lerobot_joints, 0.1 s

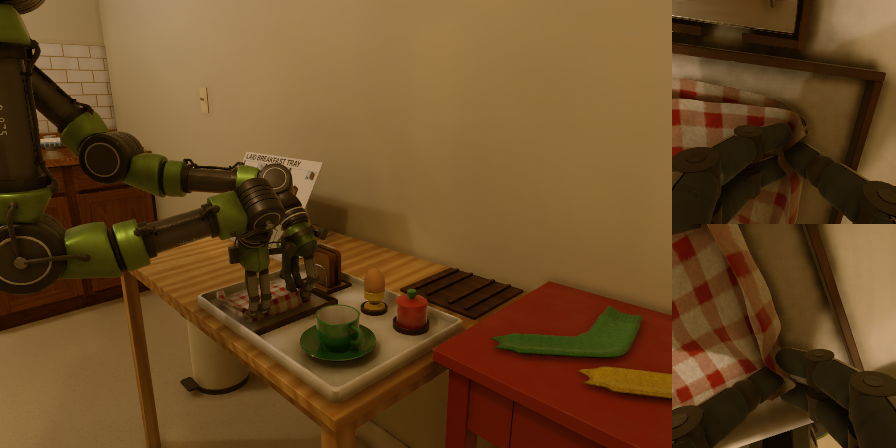R joints 15 -10 110 40 -96 99, 409 -238 800, 0 0 -100, -32 -95 0, 0, tips 0 -9 144, 12 3 145, -12 3 146. L joints -41 35 50 33 -60 122, 524 -235 799, 0 0 -100, 2 -100 0, 0, tips 0 9 145, 12 -4 147, -12 -3 146. Torso joints 633. Base. Camera -29 -968 1201, 64 72 -27, 74 -67 -2
{"right_j1.pos": 15.2, "right_j2.pos": -9.9, "right_j3.pos": 110.4, "right_j4.pos": 40.0, "right_j5.pos": -95.7, "right_j6.pos": 99.5, "right_grip.pos": 0, "right_thumb_x.pos": 0.0, "right_thumb_y.pos": -9.4, "right_thumb_z.pos": 144.2, "right_index_x.pos": 11.5, "right_index_y.pos": 3.3, "right_index_z.pos": 145.3, "right_middle_x.pos": -11.5, "right_middle_y.pos": 3.4, "right_middle_z.pos": 145.6, "left_j1.pos": -41.0, "left_j2.pos": 35.0, "left_j3.pos": 50.2, "left_j4.pos": 33.4, "left_j5.pos": -60.2, "left_j6.pos": 121.8, "left_grip.pos": 0, "left_thumb_x.pos": 0.0, "left_thumb_y.pos": 8.9, "left_thumb_z.pos": 144.8, "left_index_x.pos": 11.5, "left_index_y.pos": -3.9, "left_index_z.pos": 146.5, "left_middle_x.pos": -11.5, "left_middle_y.pos": -3.1, "left_middle_z.pos": 146.3, "t1.pos": 632.9, "forward.pos": 0.0, "left.pos": 0.0, "turn_left.pos": 0.0}

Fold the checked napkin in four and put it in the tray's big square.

{"right_j1.pos": 16.0, "right_j2.pos": -9.8, "right_j3.pos": 109.8, "right_j4.pos": 40.3, "right_j5.pos": -95.7, "right_j6.pos": 98.5, "right_grip.pos": 0, "right_thumb_x.pos": 0.0, "right_thumb_y.pos": 4.9, "right_thumb_z.pos": 137.5, "right_index_x.pos": 11.5, "right_index_y.pos": -6.3, "right_index_z.pos": 140.9, "right_middle_x.pos": -11.5, "right_middle_y.pos": -6.4, "right_middle_z.pos": 141.0, "left_j1.pos": -41.4, "left_j2.pos": 35.7, "left_j3.pos": 48.7, "left_j4.pos": 33.3, "left_j5.pos": -59.5, "left_j6.pos": 121.2, "left_grip.pos": 0, "left_thumb_x.pos": 0.0, "left_thumb_y.pos": -6.3, "left_thumb_z.pos": 137.6, "left_index_x.pos": 11.5, "left_index_y.pos": 8.6, "left_index_z.pos": 140.6, "left_middle_x.pos": -11.5, "left_middle_y.pos": 8.5, "left_middle_z.pos": 140.5, "t1.pos": 632.9, "forward.pos": 0.1, "left.pos": 0.1, "turn_left.pos": 0.0}
